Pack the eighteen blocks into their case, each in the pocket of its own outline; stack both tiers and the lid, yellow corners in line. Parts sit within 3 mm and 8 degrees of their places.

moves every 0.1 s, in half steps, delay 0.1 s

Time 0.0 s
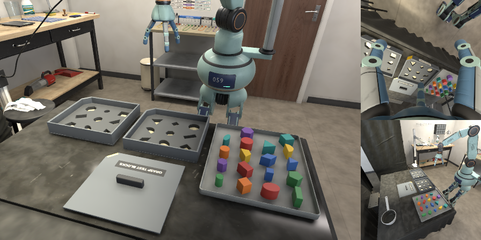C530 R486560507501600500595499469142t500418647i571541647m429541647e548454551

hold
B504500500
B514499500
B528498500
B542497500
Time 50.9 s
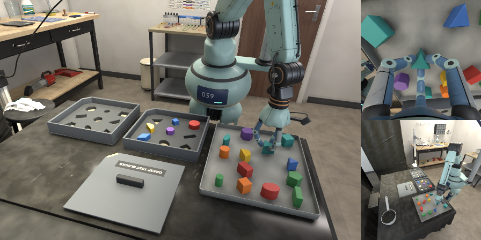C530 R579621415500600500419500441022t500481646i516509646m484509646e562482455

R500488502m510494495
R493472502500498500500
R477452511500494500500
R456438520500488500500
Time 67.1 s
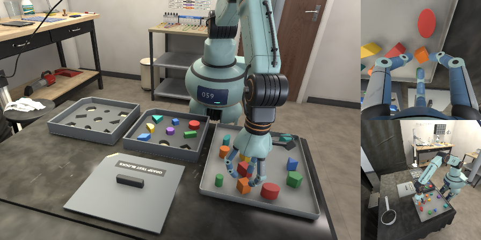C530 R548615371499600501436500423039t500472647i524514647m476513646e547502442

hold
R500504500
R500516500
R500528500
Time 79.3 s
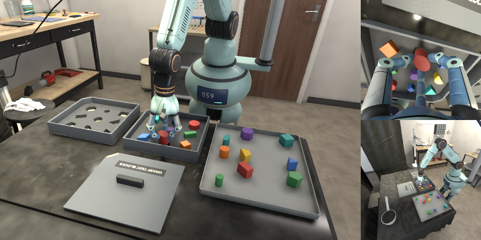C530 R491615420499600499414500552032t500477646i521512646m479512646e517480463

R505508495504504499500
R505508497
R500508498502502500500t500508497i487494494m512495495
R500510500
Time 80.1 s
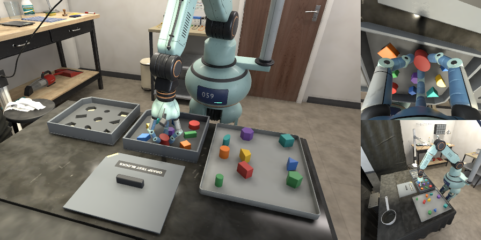C530 R491618419499600501416498554032t500477646i521513646m479512646e516483460

R500510500
hold
R500502500
hold
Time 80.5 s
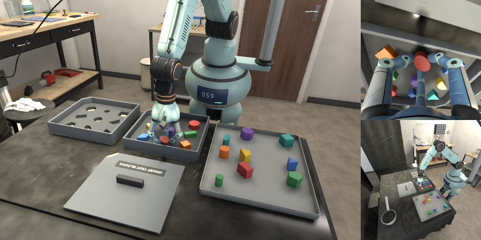C530 R491621419499600501416498554032t500477646i521513646m479512646e516485460

hold
Rt500507498i489494495m511495496
R500502498t500503499i495497498m505498498
R500500498t500499500i501500500m499500500
R500496498t500497500i502501500m498501500
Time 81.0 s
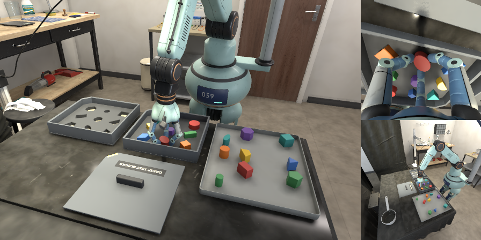C530 R491621419499600501416498554033t500477646i521513646m478513646e516485459

R500488500t500496500i503502500m497502500
R500478500
R500470500i502501500
R500470500t500498500
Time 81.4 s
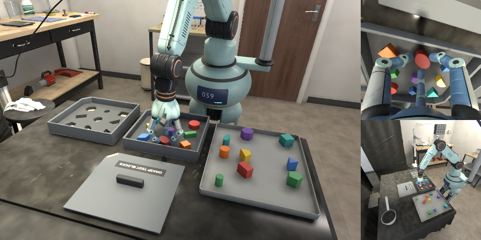C530 R491617419499600501416498554040t500473646i524515646m475515646e516483461

R500482500i501500500
hold
Rt500499500i501500500m499500500
hold
R500498502t500494500i506503500m494503500
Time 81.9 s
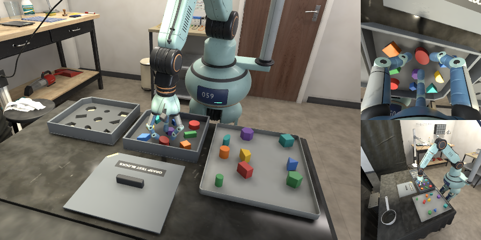C530 R491614419499600501416498554043t500471646i525515646m475515646e517480463

R498490501t500482500i516509500m484509500
R491482504500498500500t500471500i525514500m475514500
R473480516500490500500t500467500i531518500m469518500
R453484529500482500500t500463499i529517500m471517500
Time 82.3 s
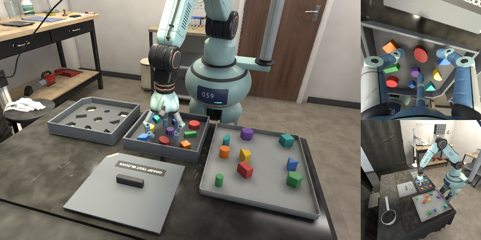C530 R489611420499600501414498551097t500443647i549528647m451528647e517478465

R431492542500476500500t500476500
R417498551500472500500t500489500i512507499m488507499
R412500554500470500500t500496499i506503499
R411500556500470500500
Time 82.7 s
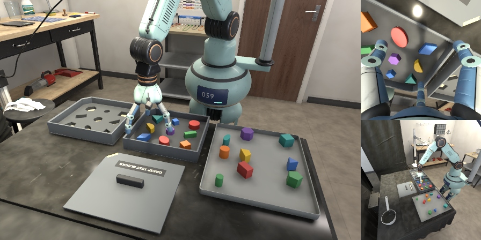C530 R474610429499600500406499535142t500419647i569540647m431540647e511478469

R411500556502468500500t500498499
R411502556502468500500t500501500
R410500553500470500500
R412500554500470500500
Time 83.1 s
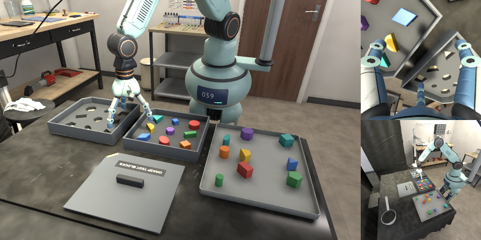C530 R452610443500600500400500509142t500418646i571541646m429541646e498481476

R411500556502468500500
R411500556502468500500
R417502551500472502500
R424506549500474502500
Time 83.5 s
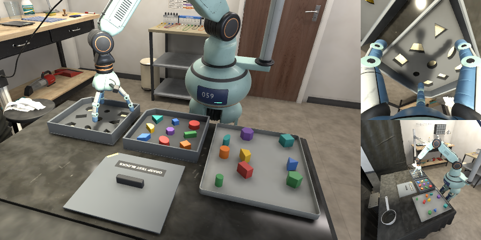C530 R435610454501600500401501488142t500418646i571541646m429541647e490484481

R446508534500480500500
R466508520502488500500
R483506510
hold
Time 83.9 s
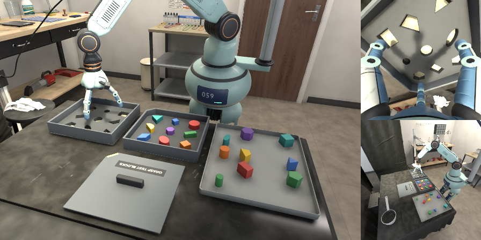C530 R424612460500600500403501475142t500418646i571541646m429541647e483489485

hold
hold
Rt500494497i504502498m496503498
Rt500493497
Rm496502498
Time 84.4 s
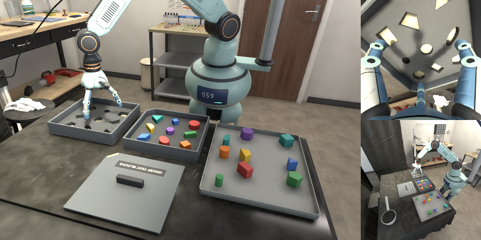C530 R424612461500600500403500475142t500417646i571541646m429541646e483489485

Rt500497499i502501499
Rt500498499i501501500
hold
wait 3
R498510500498498500500
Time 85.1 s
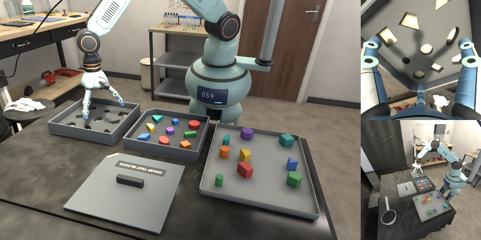C530 R424612461500600500403500475142t500410643i575543645m425543644e483489485

R498520500
R498532500
R500538498
R500534498
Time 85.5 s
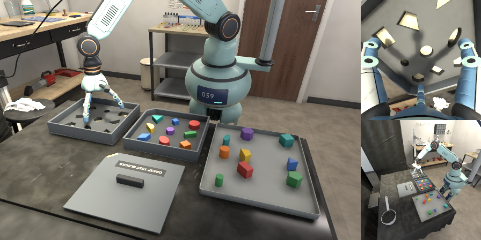C530 R424616460500600500403500475142t500410643i575543645m425543644e481492484

R500528500
R500522502
R500518500
R500510500
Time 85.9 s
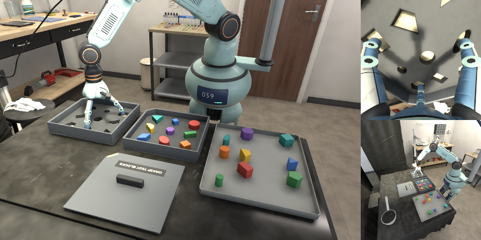C530 R424623460500600500403500474142t500410643i575543645m425543644e479497483

hold
hold
hold
Rt500518504i486492502m515492502
Rt500520504
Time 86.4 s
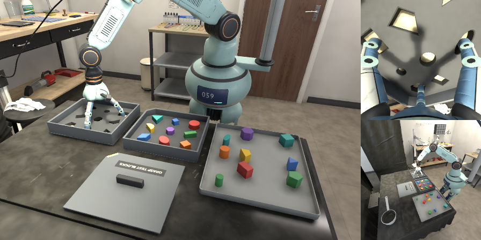C530 R424624460500600499403500474142t500411643i575543645m425543645e479497483

Ri488493501m513493501
R500500500t500506503i493495503m507496503
Rt500512505i479487506m521488506
Rt500523506i465479506m535480505
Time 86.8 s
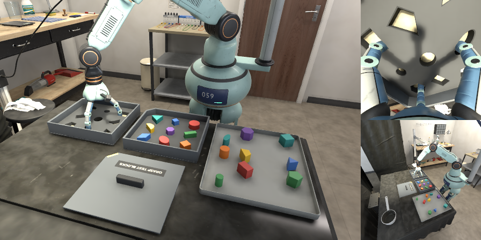C530 R424624460501600500403500475140t500422646i568540645m433538645e479497483

Rt500528505i461477504m539479503
hold
Rm538481502
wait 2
R500488500
R500470500
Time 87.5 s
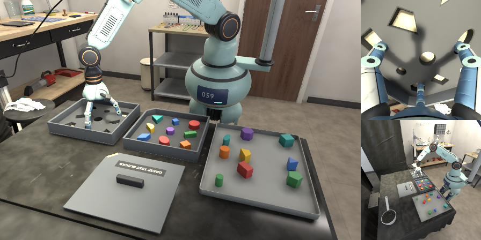C530 R424623460501600500403501475137t500423647i566539647m435537647e479497483

R498444500
R502424500498500500500
R509420498
R518430494
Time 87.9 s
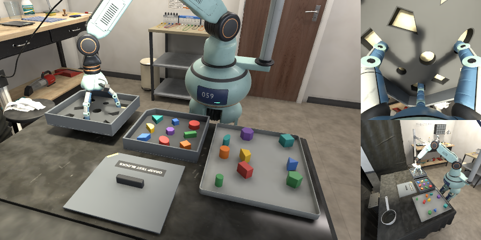C530 R425609460501600499403501475137t500423647i567538647m436537647e484488485

R536456489
R556478483
R578490477
R596494473
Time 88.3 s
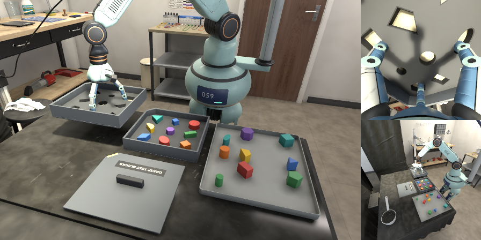C530 R434604457501600499403501475137t500423647i567538647m436537647e489482485

R602494472t500527504i461477503m537481502
R602494472498500500500
R602496472
R604496471
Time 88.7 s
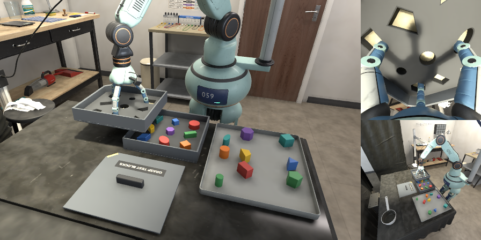C530 R456604451500600499403500475136t500423647i567538647m436537647e501474482

R604496471
R602496472
R602496472
R593496474498498500500
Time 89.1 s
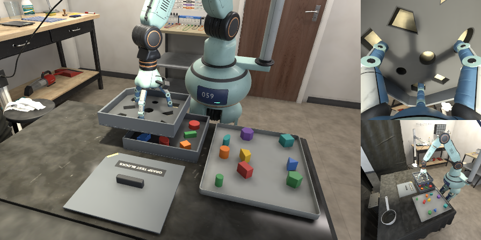C530 R481604444500600499403500475136t500423647i567538647m436537647e515468479

R578504479
R560514482
R536518489
R516514496
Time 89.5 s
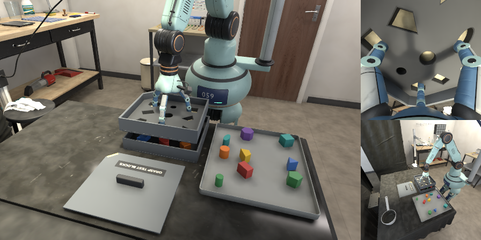C530 R494606440500600499403499474136t500422647i567538647m436537647e520468477

R506508500
Rt501526504i459478503
hold
hold
R500496500500502500500
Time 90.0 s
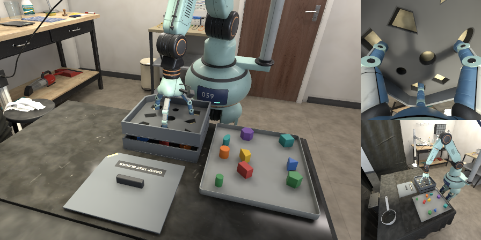C530 R496609440500600499403500474136t500422647i567538647m436537647e520469475

R500500500500504500500
R500504502
R498506501
R500506500
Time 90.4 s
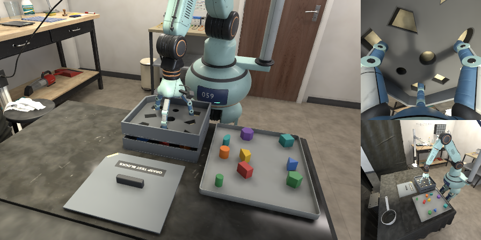C530 R496610440500600499403500476136t500422647i567538647m436537647e519470474

R500506500
R500506500
R500506500
R500502500
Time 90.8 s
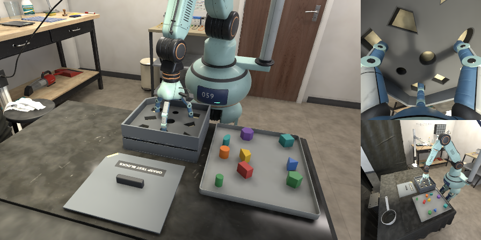C530 R495612440500600499403500476136t500422647i567538647m436537647e518471473

hold
hold
Rt500490497i504503499m497502500
R502498500498500501500m499501501
Rt500490496i504502499m500500501
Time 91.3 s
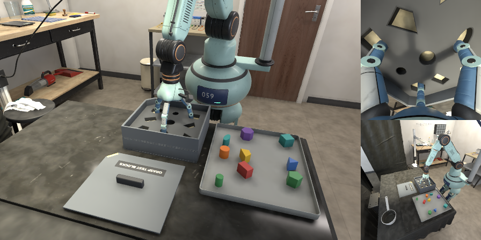C530 R495613440500600499403500476142t500416646i569540647m434538647e518472472

R502498500t500491496i505502499m500501501
R500504500t500496498i505502499m499501501
Rt500499500i502501499m498502500
Rt500502501m495503498
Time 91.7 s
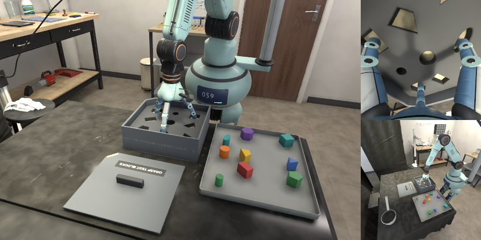C530 R496613440500600499403500476142t500409643i574542645m432539648e518472472

Rt500502501m494504497
Ri500501500
hold
hold
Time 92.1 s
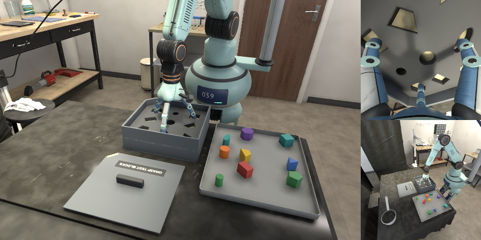C530 R496613440500600498403499476142t500411644i574542645m427543646e518472472

R500488500
R500474500
R500462500
R500458500
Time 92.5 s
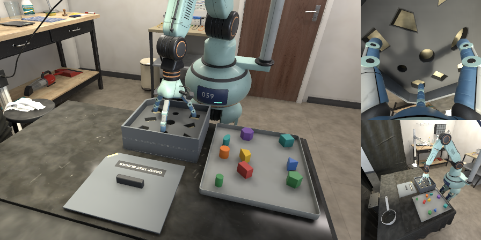C530 R496608440500600498403499476142t500411644i574543645m426543645e520469475

R500472500
hold
hold
hold
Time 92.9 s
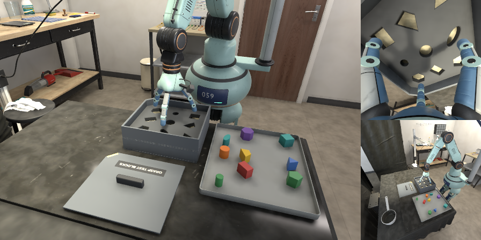C530 R496604440500600498403499476142t500411644i574543645m426543645e522466478

R500488500t500511503i492495501m508495501
R502476499t500519503i487492501m513492501
R509476496i488493501m512493501
R521480489500498500500t500511500i489494500m510494500
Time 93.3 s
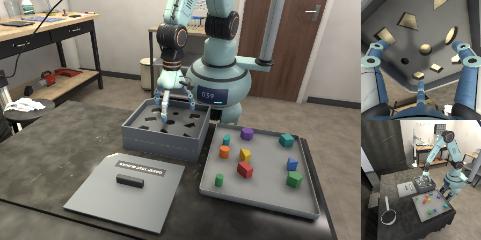C530 R496600440500600498403499476128t500428647i562536647m438536647e523464480

R543488476500494500500t500506500i489494500m510494500
R567496465500490500500i489494500m510494500
R585500460502488499500t500504500i489494500m510494500
R594500456500486498500t500506500i489494500m510494500
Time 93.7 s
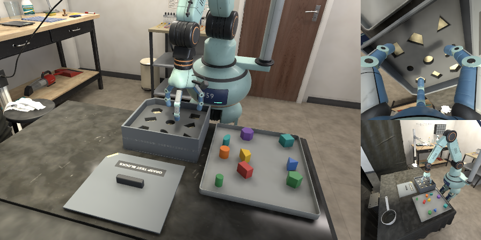C530 R510599433500600499405499469105t500434647i549529646m449529647e530464478

R596500454500486500500t500508500i489494500m510494500
R599500453500486500500t500510500i490494500m510494500
R597500453500488498500t500510500i490494500m510494500
R597500453500488498500t500510500i490494500m510494500
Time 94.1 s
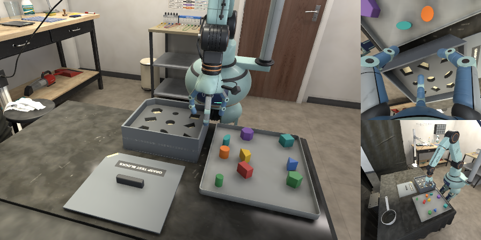C530 R529599424499600500408499461082t500444647i539523647m460523647e536465475

R596500454499486498500t500509500i490494500m510494500
R599500453499486498500t500511500i490494500m511494500
R596500454500486498500t500512500i490494500m511494500
R597500453500486498500t500512500i490494500m511494500
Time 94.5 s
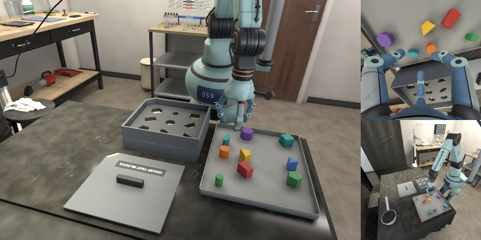C530 R552599413499600500413499450052t500459647i526515647m473515647e547469468

R594506454500486498500t500512500i494496500m510494500
R594514454500486498500t500513500i495497500m505497500
R592528455498488500500t500513500i497498500m503498500
R587542458498488500500t500503499i496498499m504497498
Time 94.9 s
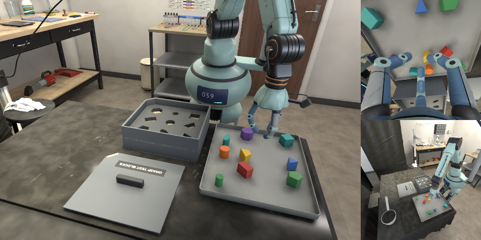C530 R573602402499600500419500442029t500474647i519511647m482511647e557476460

R582552461500488498500t500508496i486492494m513492494
R573556465500490498500t500504499i496498499m504498499
R554546473499492498500t500510497i491495495m509495495
R536530482t500513495i488493492m512493492
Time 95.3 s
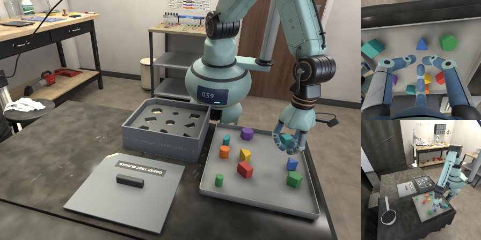C530 R588612396499600501423500436013t500480645i511506644m489506644e565486453

R517514492498498500500t500499502i507504503m493504503
hold
hold
hold
